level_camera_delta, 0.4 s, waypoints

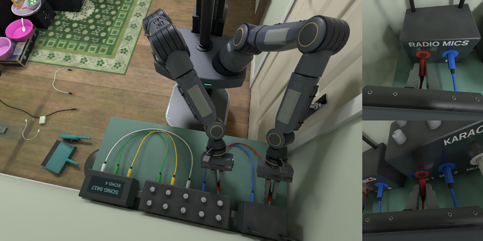R 112 799 85, 9 64 -76, -92 34 18, 13. L 295 798 49, -5 65 -76, -96 17 21, 13. Base. Camera 859, -3 92 40, 100 4 0

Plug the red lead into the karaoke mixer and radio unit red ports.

R495500473500500500487 L493498473500500500487 B499500501
